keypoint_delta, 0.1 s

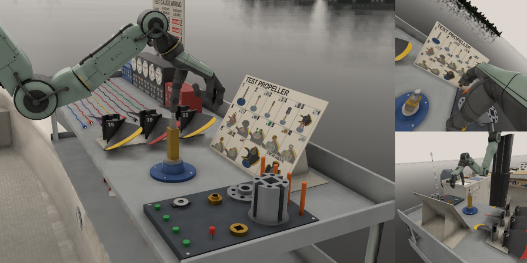R -4 335 1187, 0 100 0, 95 0 32, 102, tips 20 -5 149, 31 117 150, 9 116 150, -13 48 79. Base. Camera 1466, 0 33 94, 100 -1 0

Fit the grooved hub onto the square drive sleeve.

R532512460499501508504499492t500500500m500500500r500500500 B500500500
